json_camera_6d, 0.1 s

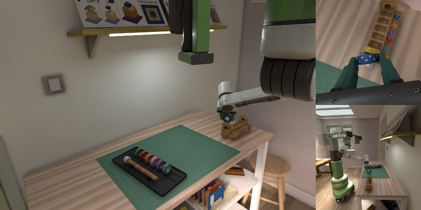R 385 69 1087, 28 60 75, 91 10 -41, 45. Base. Camera 582, -5 -94 -33
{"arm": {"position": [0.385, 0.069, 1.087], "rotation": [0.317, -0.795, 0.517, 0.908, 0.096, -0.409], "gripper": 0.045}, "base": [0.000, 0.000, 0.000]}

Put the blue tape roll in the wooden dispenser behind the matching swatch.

{"arm": {"position": [0.426, 0.053, 1.119], "rotation": [0.432, -0.781, 0.451, 0.826, 0.141, -0.546], "gripper": 0.040}, "base": [0.000, 0.000, 0.000]}
